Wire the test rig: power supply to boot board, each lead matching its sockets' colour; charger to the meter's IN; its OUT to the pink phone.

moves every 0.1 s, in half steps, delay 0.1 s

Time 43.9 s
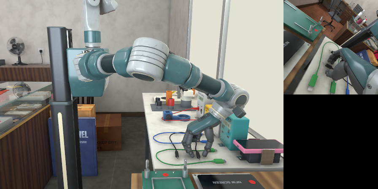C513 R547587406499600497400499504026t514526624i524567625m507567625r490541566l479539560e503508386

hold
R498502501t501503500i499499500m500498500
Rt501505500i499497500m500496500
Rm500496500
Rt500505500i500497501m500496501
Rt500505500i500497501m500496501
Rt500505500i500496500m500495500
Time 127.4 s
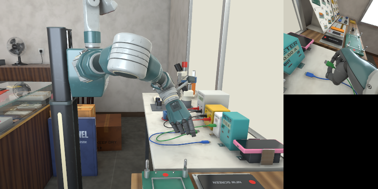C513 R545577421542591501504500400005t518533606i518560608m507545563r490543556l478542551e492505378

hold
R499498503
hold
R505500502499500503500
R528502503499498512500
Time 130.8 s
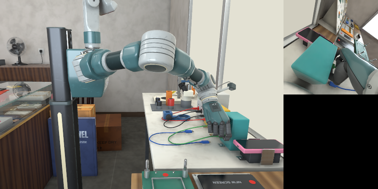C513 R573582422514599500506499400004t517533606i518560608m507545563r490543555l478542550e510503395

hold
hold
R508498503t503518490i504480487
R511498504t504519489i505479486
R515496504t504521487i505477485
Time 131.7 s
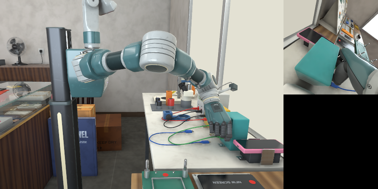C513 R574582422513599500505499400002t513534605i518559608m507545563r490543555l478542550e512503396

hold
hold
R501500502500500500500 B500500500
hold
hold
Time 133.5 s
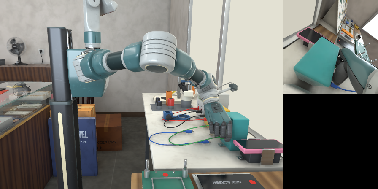C513 R574582422513599500505499400003t514534606i518559608m507545563r490543555l478542550e511503395

Rt501498500i501501500
Rt501498499i500501499
Rt501498499i500502499
Rt500497500i499502500
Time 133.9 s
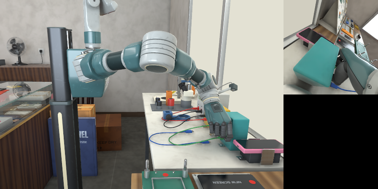C513 R574582421513599500505499400006t514532606i518562608m507545563r490543555l478542550e511503395

Rt501498500
R500498504
R506494508t502500500i500501500m500499505r500498504l500498503
R508494509m500498507r500499503l500499503
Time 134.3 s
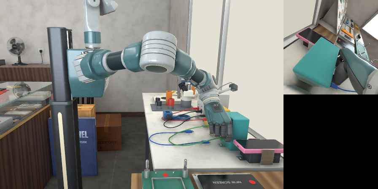C513 R574582422513599500505499400010t515529606i518563608m507545563r490543556l478542551e511503395

R502496505499498498500t502500501m500499508r500498507l501498506
R496498500m500500506l501499503
R491498500r500499505l500500502
R487498499r500500502l500500502
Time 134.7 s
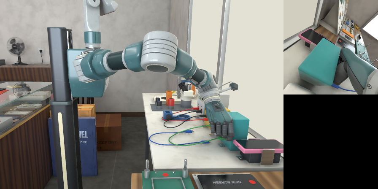C513 R575582422514599500506499400009t517529606i518564608m507544572r490541563l478540556e511503395

R478500499501502497500m500500501r500500502l501499503
R471500498501502493500
R469500498
R473500499500500496500m500500501r500500501
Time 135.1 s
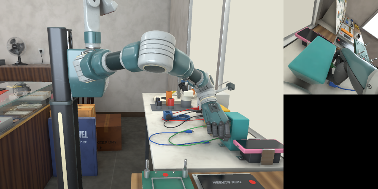C513 R570582422517599500505499400009t517529607i518564608m507544573r490540565l479539559e508503392

R478502499500502496500
R480502500500502496500
Rl500500501
hold
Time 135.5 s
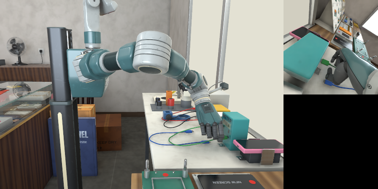C513 R566582421520598500504499400009t517529607i518564608m507544574r490540566l479539559e506503390

R498498501
hold
R498500501t500505500i500495500
R501500497
R502502495
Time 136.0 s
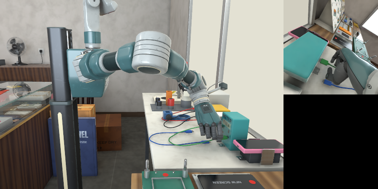C513 R566582421520598500504499400004t517533607i518561608m507544574r490540566l479539560e506503389

Rt500502500i500498500
hold
R497498503t501500498i501496498l500500499
Rt500498500i500499500l500501500
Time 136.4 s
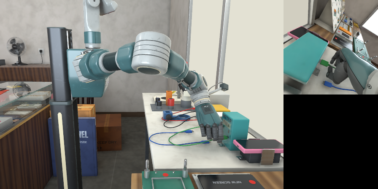C513 R567582420520598500504499400001t517535606i518558608m507544574r490540566l479539560e506504389

Rt500503500i500495500l500501500
Ri500496501l500500501
Rt500504500i501495500
Rt500503500i500496500l500499500
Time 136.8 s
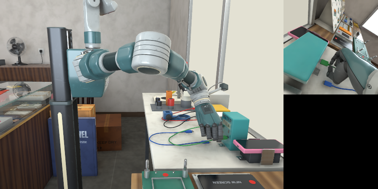C513 R567582420520598500504499400000t517537606i519554608m507544574r490540566l479539560e506504389

Ri500497500
R502498504t500499500i500499500
R507496506t501506497i502493496m500500499r500500499l501500498
R510496507t501508495i502491494m500500497r500500497l501500497
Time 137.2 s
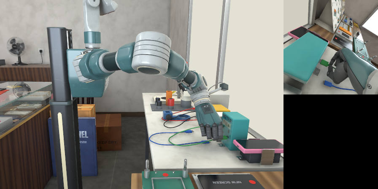C513 R567582421520598500504499400000t517537607i520552609m507544574r490540566l479539559e506504390

R511496506t502510495
R514494507t502512493i501489492m500500497r500500497l501500497
R516494506t503513492i502487491m500500497r500500497
R517496504t504515491i503486490m500500497l501501497
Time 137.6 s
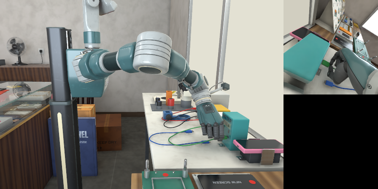C513 R568582421519598500504499400000t516537607i519553609m507544570r490540562l479539556e507504391

R519496505t504516490i503484489m500500497r500500497
Rt504518489i503483487m500500497l500500498
R518494505i504483487m500500497r500501497l500500498
Rm500500497
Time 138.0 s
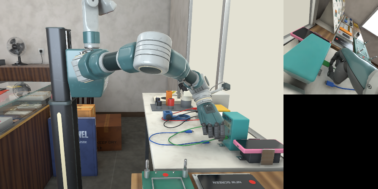C513 R569582421520598500504499400000t515538606i519553609m507544566r491540559l479539553e508504392

Ri504482487m500500497l500501499
Rr499501499
R506498504t504514492i503486490m500500501r499500500l500500501
R501498502t503505496i501497495m500500506r500500503l500500503
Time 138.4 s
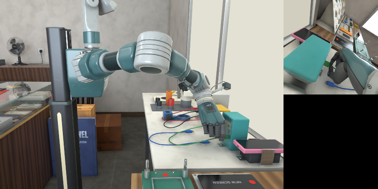C513 R569582421520598500504499400000t515538607i519553609m507544563r490541557l479540552e508504391

R498500501t502497499i499506498m499500509r500499504l500499507
R496498502t502495500i499508499m500500506r500499507
Rt502494501i499508500m500500502
Rt501494502i499506501m500500502r500500504
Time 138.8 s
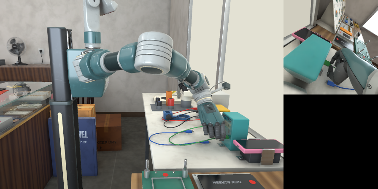C513 R569582421520598500504499400002t517535606i518560607m507544571r490540564l478539559e507504391

Ri500502500
Rt501497501i500499501m500500502
Rt501495500i500502500m500500502
R495486502t500495500i499504500
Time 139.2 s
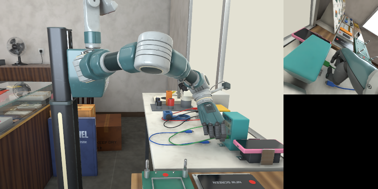C513 R569582421520598500504499400008t518530607i518562608m507543573r490540566l479539559e507503391

R486470504t499497500
R473478523t499499500
R461504545500504500500i500501500
R463530555e527506527
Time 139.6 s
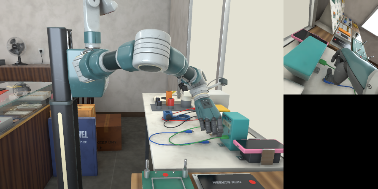C513 R564579425520598500503499400013t517527607i517566608m506543574r490540566l479539559e507502391

R471540548498504501500
R481538530
R488528518
R493516510
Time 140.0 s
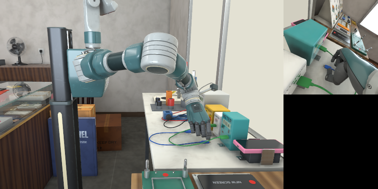C513 R560586432520598499502499400013t517527607i517567608m506543574r490540566l479539559e512505396

R497506503
R498500501
hold
hold
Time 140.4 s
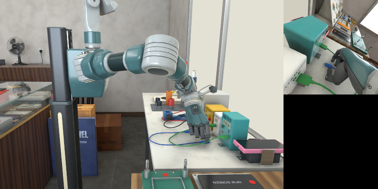C513 R560587433520598499502499400013t517527607i517567608m506543574r490540566l479539559e512505396

R498500501502496499500
R499504498502486499500
R500508496501480497500
R498508496499484498500
R497508499
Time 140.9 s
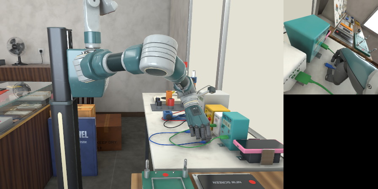C513 R560588432520598502511500401013t517527607i517567608m506543574r490540566l479539559e510506393

R499510503
R499510503
R498510501
R498508501
